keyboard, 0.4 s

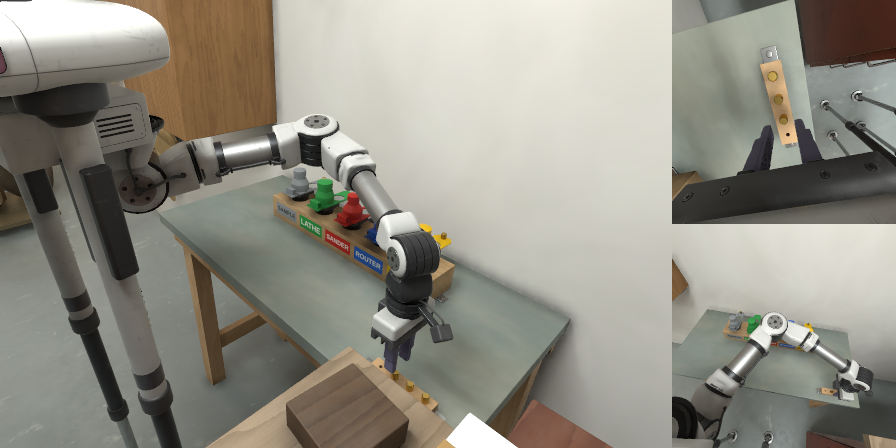R 129 570 523, 0 100 0, -72 0 -69, 30. Base. Camera 640, 2 49 87, 100 -3 0

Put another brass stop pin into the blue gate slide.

> f31
